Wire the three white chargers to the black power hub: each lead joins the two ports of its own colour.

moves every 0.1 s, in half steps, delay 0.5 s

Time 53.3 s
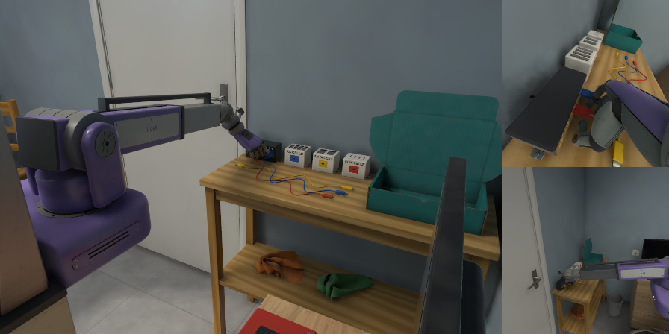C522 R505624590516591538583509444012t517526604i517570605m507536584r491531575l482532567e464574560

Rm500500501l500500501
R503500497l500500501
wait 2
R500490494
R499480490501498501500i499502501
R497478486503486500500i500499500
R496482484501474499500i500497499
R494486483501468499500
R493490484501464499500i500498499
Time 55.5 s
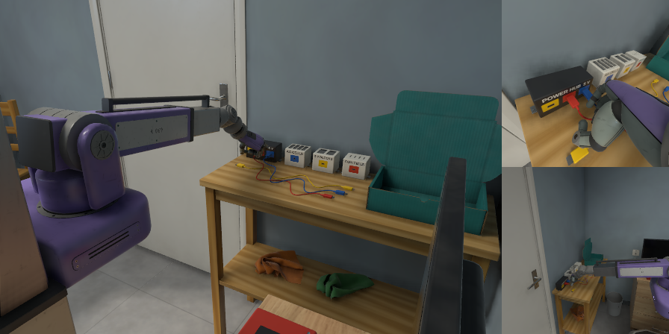C522 R500620581490590542599505513011t517526604i517569605m506536587r491532578l482532570e467571531

R493500484500460497500
R493502484500460497500
R493502484501460499500
R494500483501462499500
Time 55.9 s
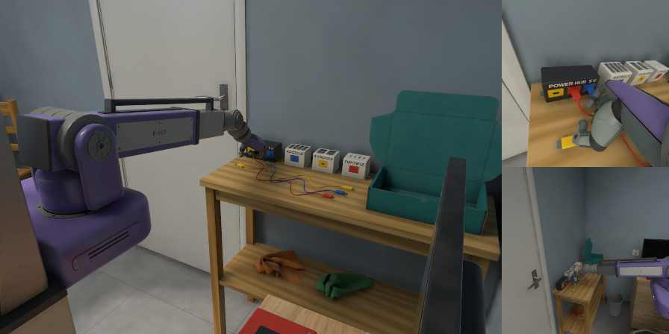C522 R498620577479590538590503543011t517526604i517569605m506536587r491532578l482532570e472571523

R493500484501464499500
R494500486501470499500
R496500490501482499500
hold
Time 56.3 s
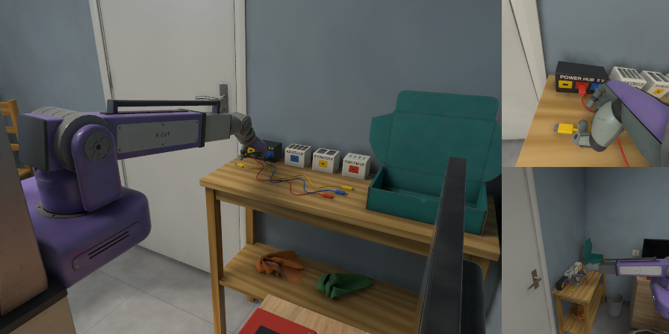C522 R497621575472591532577501564011t517526604i517569605m506536587r491532578l482532570e478572518

hold
hold
hold
hold
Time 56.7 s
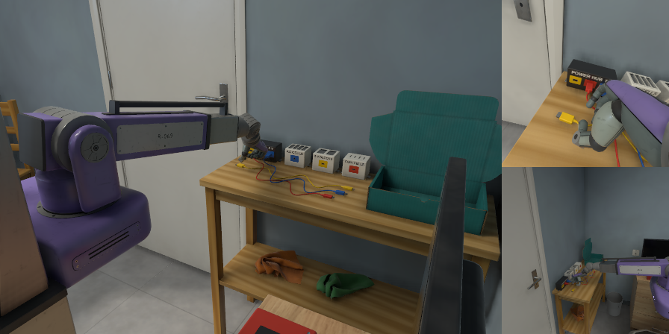C522 R495621572467591526562499578011t517526604i517569605m506536587r491532578l482532570e482573515

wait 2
R490510507499498499500
R479520516
R476524518
R480522514
R487522510500498500500
R490522507
R493522504
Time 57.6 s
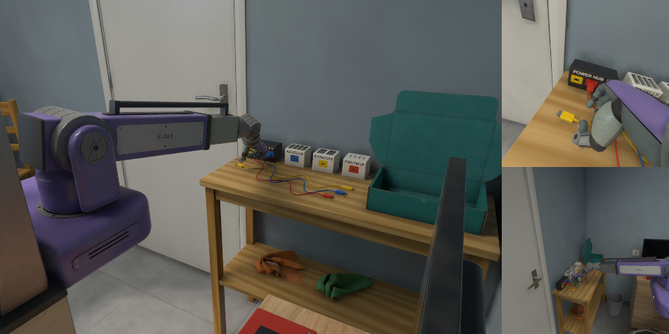C522 R494623573468591525561500579011t517526604i517569605m506536587r491532578l482532570e481575517

R497518500499500499500
R499510499
hold
hold
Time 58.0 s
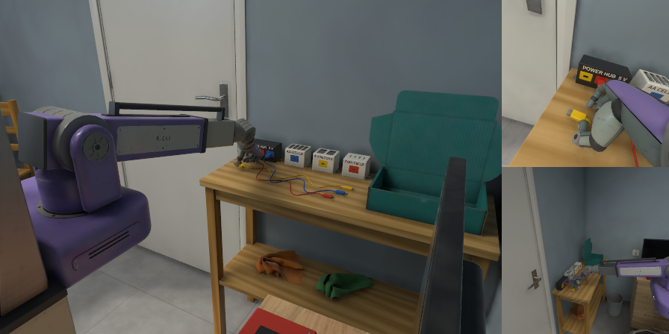C522 R490628576468591525561500580011t517526604i517569605m506536587r491532578l482532570e479579519

Rt501503500i501497500
Rt501504500i501495500
hold
Rt500503500i500495500
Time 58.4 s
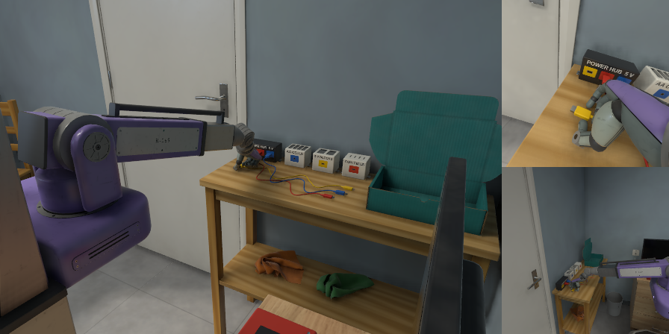C522 R489631577468592524560500580011t517526604i517569605m506536587r491532578l482532570e478581520

Ri500495500
Rt500502500
Rt500499500i500499500
Rt500503498i501495497m500500499r500499498l501500499
Rt501507496i502492495m500498496r500499496l501499496
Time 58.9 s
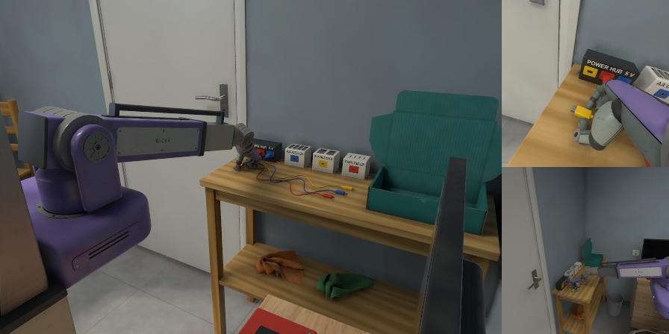C522 R489632577468592524560500580006t518530604i518565605m506536587r491532578l482532570e478581520

Rt501510495i502490494l502499496
Rt500507497i501493496m500498496r500499496l502499496
Rt500504498i501495498m500498496r500499496l502500496
Ri501495498m500498496r500499496l501499496
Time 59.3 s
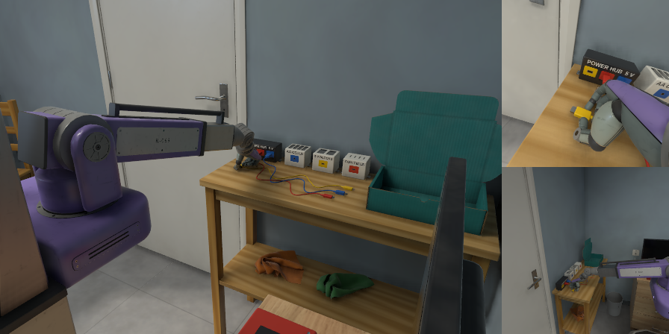C522 R489632577468592524560500580003t518531604i518561605m506536586r491532578l482532570e478581520

Rm500499496r500499496l501499496
Rm501499496r500499496l500500497
Rm501499496r500499496
Rm500499496r500499496l500500498
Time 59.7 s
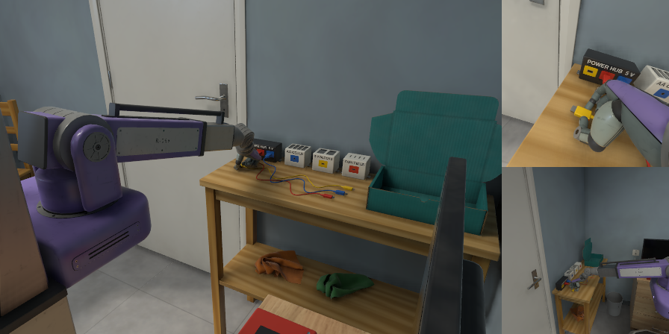C522 R489632577468592524560500580000t518533604i519561604m506534582r492530574l483531564e478581520

hold
Rm500500497r500500496
hold
hold
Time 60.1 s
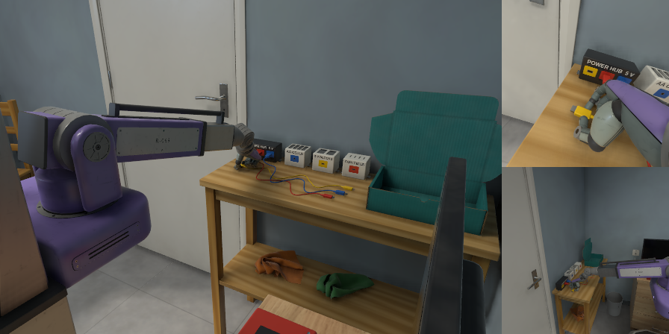C522 R489632576468592524560500580000t518533604i519561604m507532576r492529569l483531560e478581520

R501490499
R501482499500504500500
R500480497500518503500
R499480499500530503500
R499482499500536503500
R499484499500538500500t500504498i501493497m500501499r500501497l501501500
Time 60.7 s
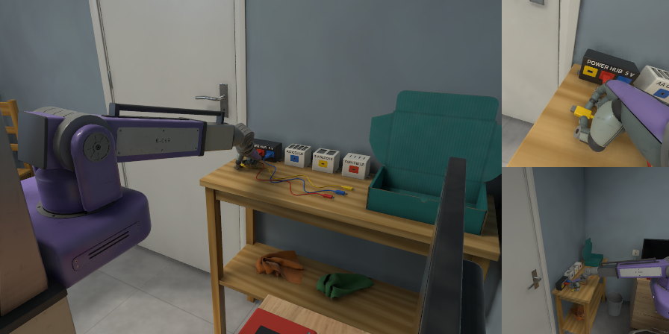C522 R489631577468592524560500580000t518533604i519561604m507532572r492529566l483530558e478580520

R499486499500538500500
R499488501500538503500t500505497i501492496m500501498
R500490506500538503500t500504497i501493497
R500492508500540503500
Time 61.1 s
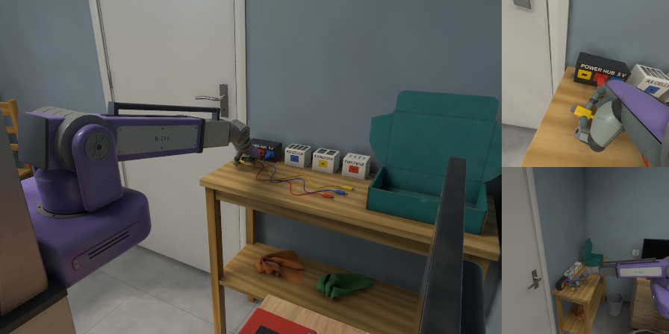C522 R490627577471591529574502568000t518533604i519561604m507532572r492529566l483530558e473577520

R500494511500540503500t500505497
R500496511499540501500
R500496511499540501500i502492496
R500496511500540503500t500506496i502491495
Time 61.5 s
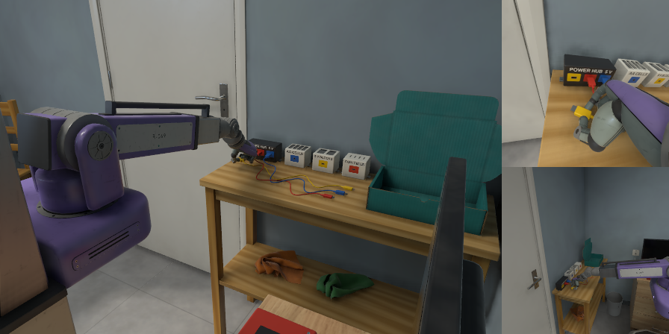C522 R490625577479591536589503545000t518533604i518561605m507533571r492529565l483531557e465575522

R500496511500540503500t500507496i502490495r499500498
R500498511501538501500t500508495i501490494
R501498513499540501500t501509495i502489494
R501498513499540501500t501508495i502490494l500499500
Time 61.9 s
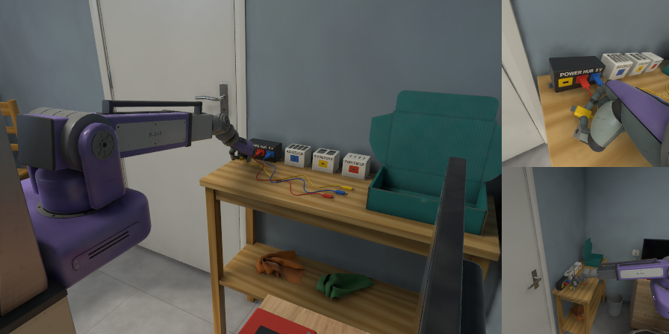C522 R490624580489591540598504518000t518533604i519561605m507533570r492529565l483531557e459574529

R500498511500540503500t501507496i502491495
R499498513500538503500t500506496i500492496
R500496511500538503500t500504497i500495497l501500501
R500496511499536501500r500500499
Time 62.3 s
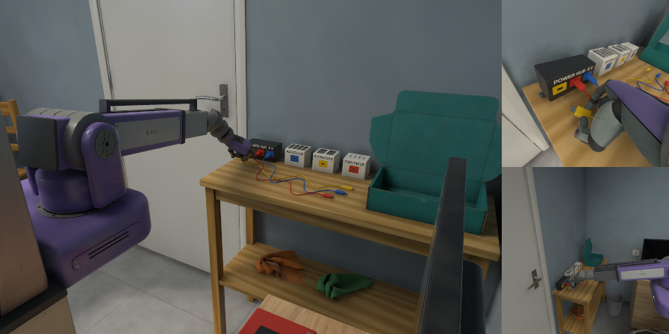C522 R490624583499591542599506489000t518533604i519561604m507533570r492529565l483531557e454574538

R501498510499530501500i501494497m500500501
R501500507499522501500t500503498l501500502
R500498503
R500498500500504500500
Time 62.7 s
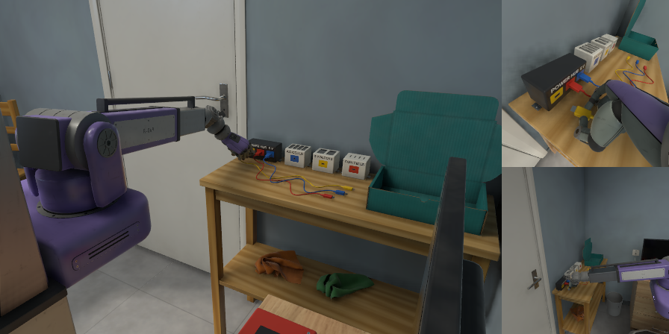C522 R491624586509591541592508462000t518533604i518561605m507533570r492529564l483530556e452574549

hold
hold
hold
hold
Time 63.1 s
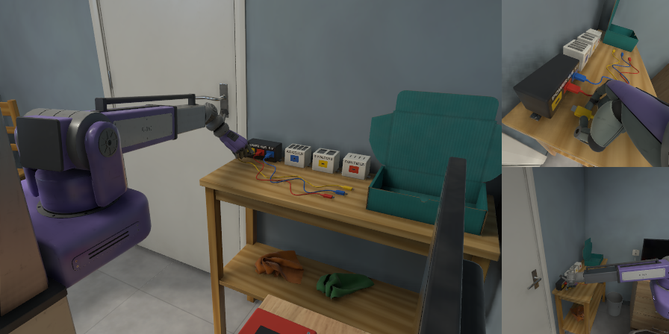C522 R491624588515591538585508447000t518533604i518561605m507533571r492529564l483530557e451574556

hold
hold
hold
hold
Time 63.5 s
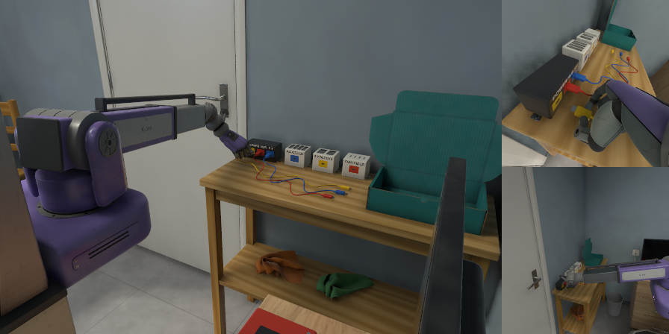C522 R491624588515591538584508447000t518533604i518561605m507533571r492529564l483530557e451574557

hold
hold
hold
R507496504500498500500
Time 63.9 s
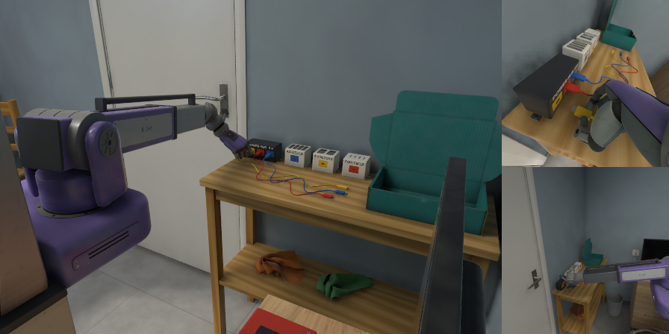C522 R491624588515591538584508447000t518533604i518561605m507533571r492529564l483530557e451574557

R513496513
R516496518501498501500
R514498517501498501500
R513498513
R510496510
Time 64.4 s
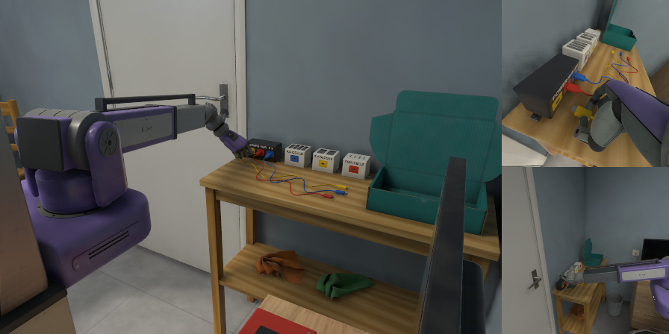C522 R491624588515591538584508447000t518533604i518561605m507533571r492529564l483530557e451574557

R507496507
R504498504
R503498503
R503498503
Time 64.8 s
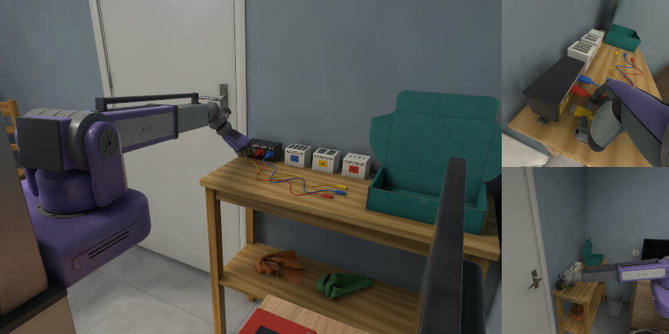C522 R494624592514591538585509448000t518533604i518561605m507533571r492529564l483530557e454573560

R503496503
hold
R503498500
Rt500505497i501493497
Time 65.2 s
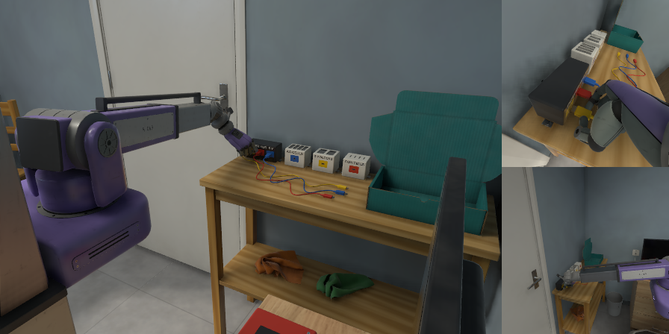C522 R495624594514591538585508448000t518533604i518561605m507533571r492529564l483530557e455573562

Rt500504497
Rt500505497i501492496m500500499l501501501
Rt501506497i502491496
R501498501t501511493i503486492m500500501l501500502
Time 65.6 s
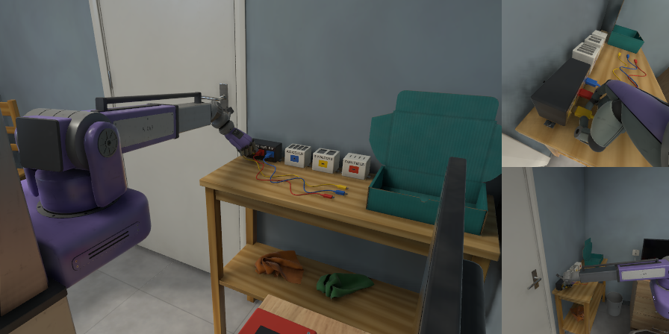C522 R495624594514591538585508448000t518533604i518561605m507533571r492529564l483530557e455573563

R503498503t502518489i504480487r500500499
R503498506501502501500t503522485i505478483m500500501
R501498504501504501500t504523485m500500499l500500501
R503500506501504501500
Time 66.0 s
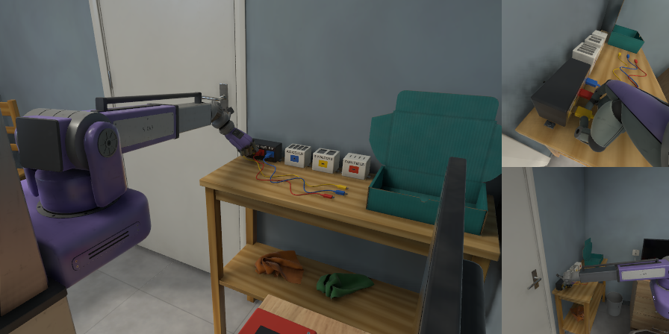C522 R496624594514591539585508448000t517533604i518561605m507533570r492529564l483531557e456573563

R503500506501502501500l501501500
R503500506500502503500
R504500507
R506500508501500501500
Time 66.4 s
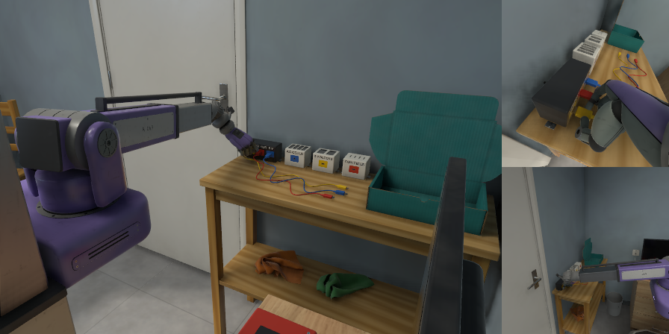C522 R496624595514591539584509447000t516533604i519560604m507533571r492529565l483530558e456573563

hold
R504500507
R506500508
hold
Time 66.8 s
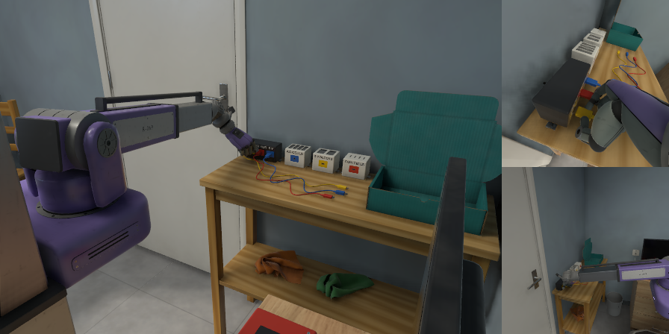C522 R496624595514591539583510446000t516534604i519560604m507533570r492529565l483531557e456573564

R504500510
R504502510
hold
hold
hold
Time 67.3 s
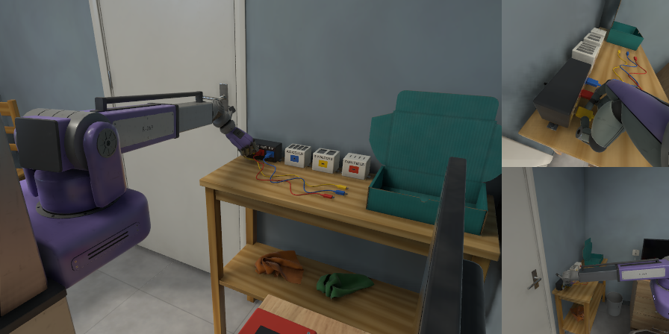C522 R496624596514591540583511446000t516534604i519560604m507533570r492529565l483531557e457573564

Rt506523484i505478484m500500499r499500498
hold
hold
hold
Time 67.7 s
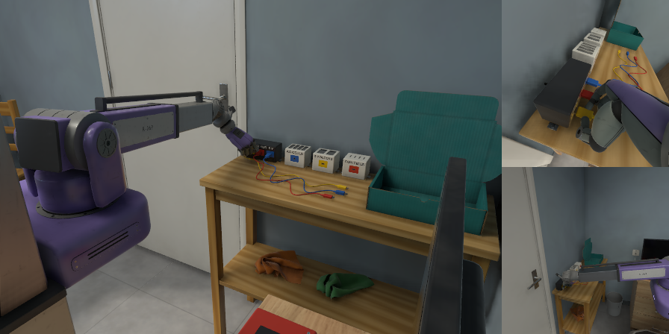C522 R496624596514591540583511446000t516534604i519560604m507533570r492529564l483531557e457573564

R506502508503500497500
R504504507511500494500
R504506507518498490500
R504508507520498489500
R504506507510500493500
R506500508492500506500
R506496508477500514500
R507494510472500517500
R506494511472500517500t504522484i505478483
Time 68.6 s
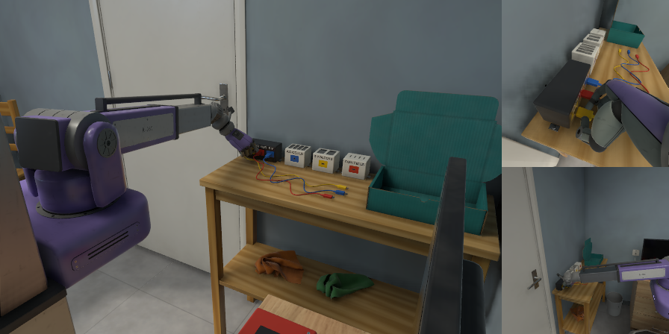C522 R496624596519586548584511447000t516534604i519560604m507533570r492529564l483531557e454576560

R506492508472500517500
hold
R503502506504498499500
R504506504520498489500
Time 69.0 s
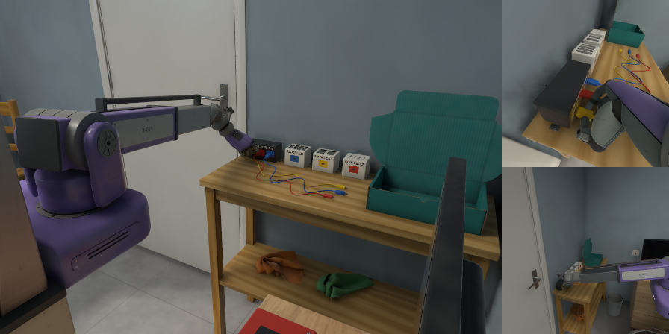C522 R496624596514591539583511446000t516534605i519560604m507533570r492529564l483531557e457573565

R503508503527498484500
R501508504528500483500
R503508506528500483500
R504506507
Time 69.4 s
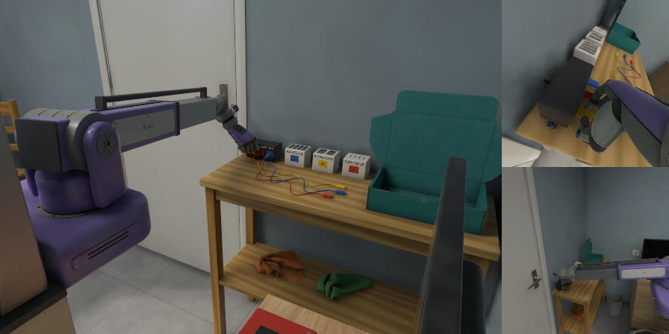C522 R496623596508595529582510444000t515534605i519560604m507533570r492529564l483531557e460571570

R504500507494500503500
R504498510479500513500
R506494508472498517500
R506494508472498517500
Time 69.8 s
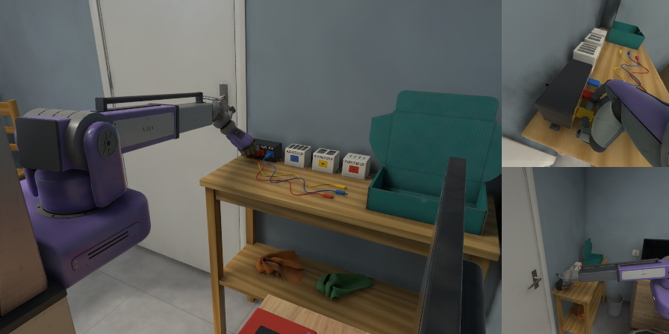C522 R497624597518587546584511446000t515534605i519560604m507533570r492529564l483531557e455576561

R504494510470500516500
R503494508482500510500
R504496507500500500500
R503500506513498493500
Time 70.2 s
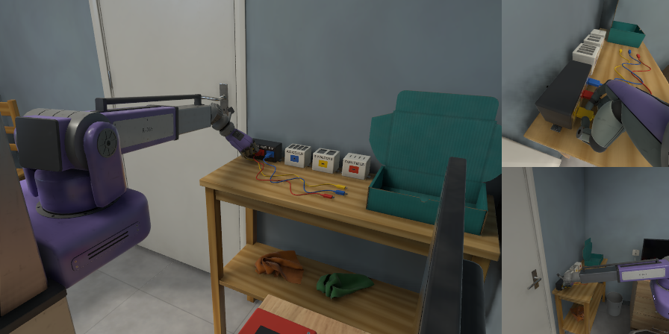C522 R497624597516589542583511446000t515534605i519560604m507533570r492529564l483531557e457573565

R501502504520498489500
R503504506517498492500
hold
R504502507501500499500
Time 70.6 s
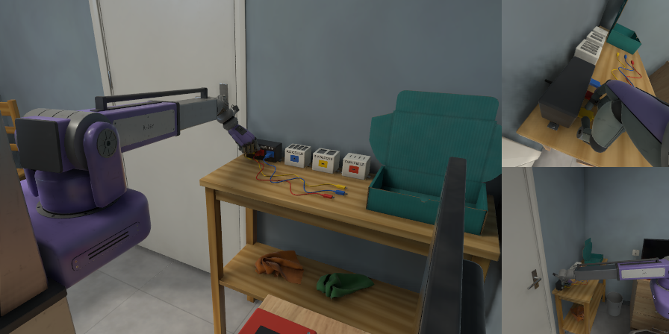C522 R497624597508596529582510444000t514534605i519560604m507533570r492529564l483531557e460571571

hold
hold
R501500501t505518490i504482488r500500499
Rt501506497i501493497l500499500
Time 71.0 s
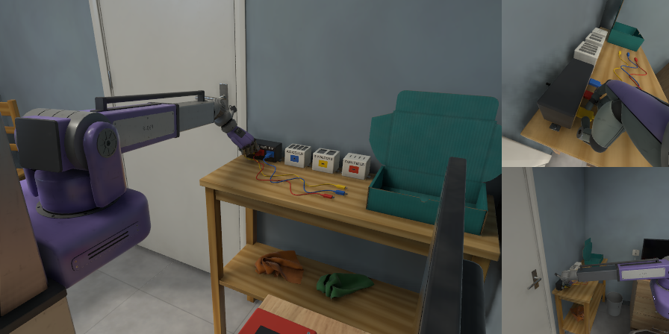C522 R497624597514591539583511446000t514534605i519560604m507533570r492529564l483531557e458573566

R500502500t499500500i500501500r499500500l499500500
R499502499t500499500r499500500l500501500
Rr500500501l501500500
Rt500498500i500501500r501500500l501500500
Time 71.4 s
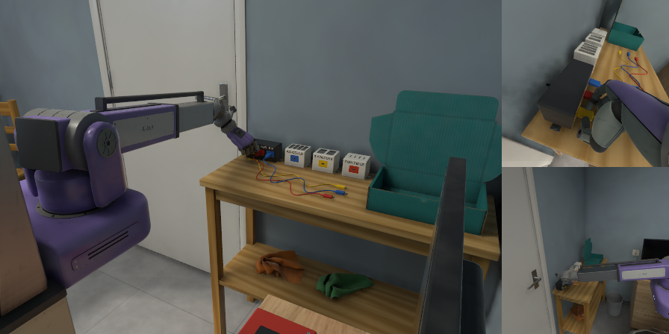C522 R497624597514591540583511446000t515534605i519560604m507533570r492529564l483531557e457573566

Rt500496500i500502500
R499498496t500493499i499506501m500500505r500500503l500500502
R497498494t502494499i499507501m499501510r500499505l500500508
R497498492t502497499i498507501m499501511r499501509l500500510
Rt502500500m499503510l500500505
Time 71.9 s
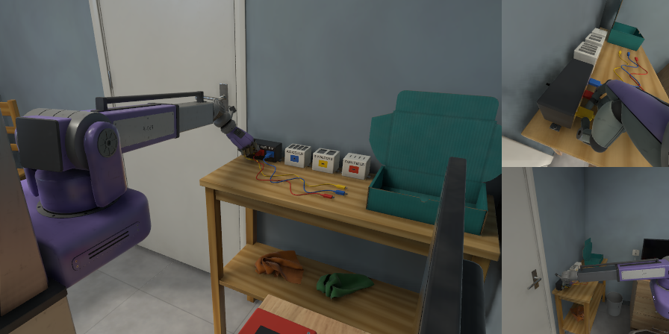C522 R497624597514591539583511446000t514533605i519563605m507533570r492529565l482531556e457573566

R500500492i498505501m500501503r499502505l500500505
Rt501500500i499504501m500501503r500501503l500500504
Rt501500500m500501503r500501503
Rr500501502l500501502
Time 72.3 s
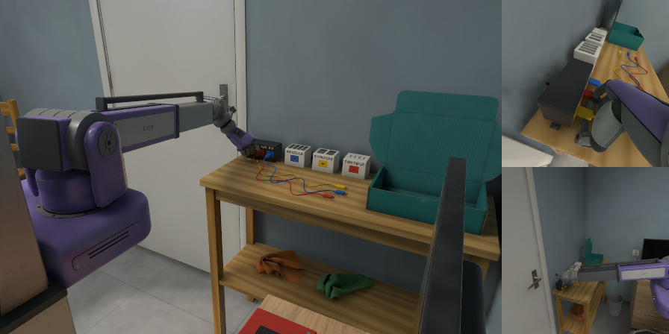C522 R496624597514591539583511446009t515526604i518567605m507533577r492528569l482531561e457573565

Rm500501503l500501502
Ri499503501m500501502
Rl500501502
hold
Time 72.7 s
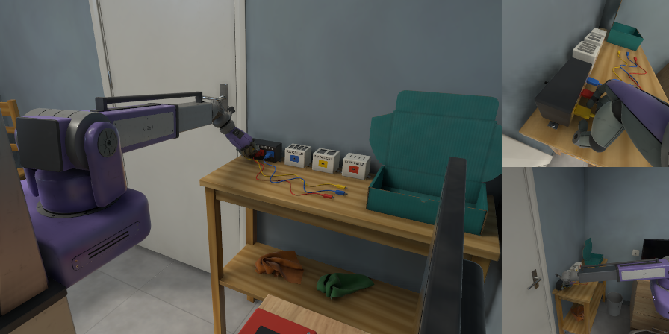C522 R496624596514591539583510446011t517526604i517569605m506535584r492531577l482531568e456573565

hold
R506484489501502501500
R511468480501504501500i499502502
R520464466500510503500i500499501
R528472449497516503500i500497500
R540484429497522503500i501497499
R550488414497526503500
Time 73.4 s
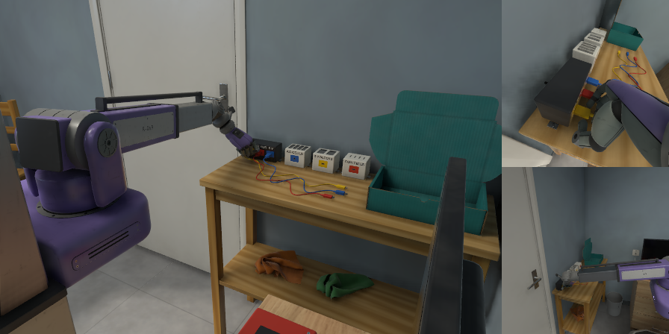C522 R496623595514591539583510445012t517526604i517571605m506536587r491531578l482532570e457572564

R554492407497528503500i500499499
R555494402496530504500
R557494401496532504500
R557492401496532504500
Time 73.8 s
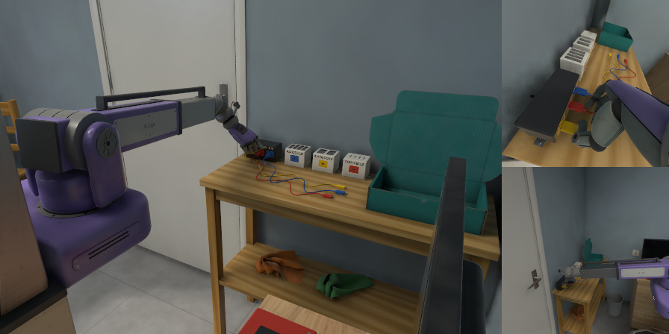C522 R502618585516592536577511437012t518526604i517570606m506536587r491531578l482532570e462567558

R555494402496532504500
R557494401496532504500
R557494401496532504500
R557494401496532504500
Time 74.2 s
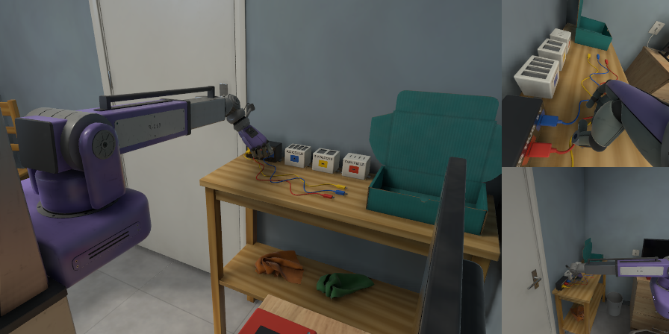C522 R513617565521593531561512422011t517527604i517569605m506536587r491531578l482532570e472565547

R555494402496530504500
R555494405494530503500
R557494404494532503500
R557494404496532504500
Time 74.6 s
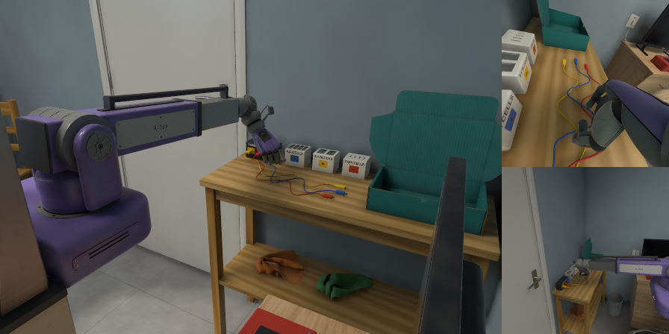C522 R527616542524594522539512409011t517527604i517569605m506536587r491531578l482532570e485564536

R555494402497532503500
R555494402496532504500
R555494402496532504500
R557494404496530504500
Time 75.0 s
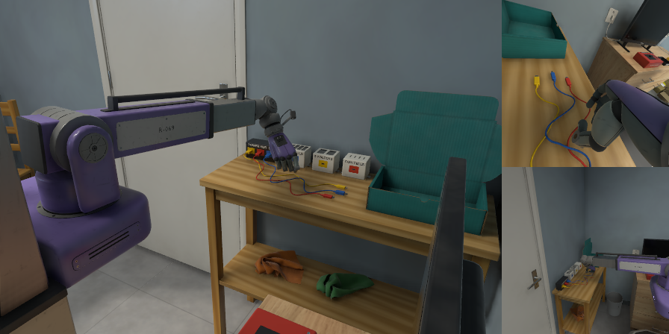C522 R537615524525596515520510403011t517527604i517569605m506536587r491531578l482532570e499563524

R557494401494530503500
R557494404494530503500
R557494404494532503500
R555494402496532504500
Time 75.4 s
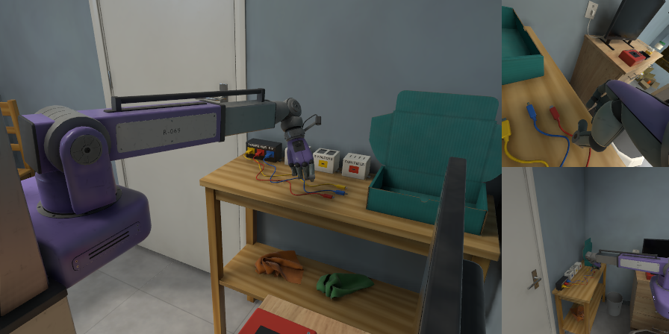C522 R549614504525597507497508400011t517527604i517569605m506536587r491531578l482532570e515562511

R554494404497530503500
R555494405497530503500
R548494415496528504500
R541496428496522501500
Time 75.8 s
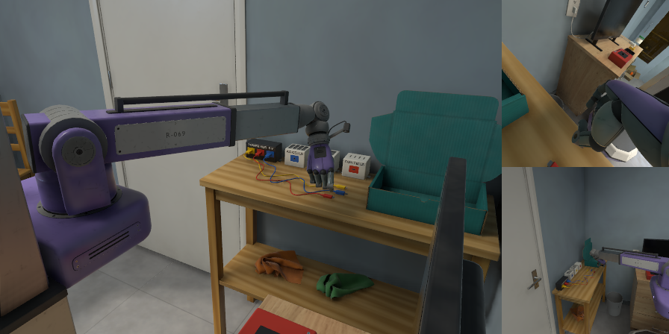C522 R561613483523597499475505403011t517527604i517569605m506536587r491531578l482532570e532562498

R531496443496516501500
R524496459499510501500
R513498479500506500500
R501498493
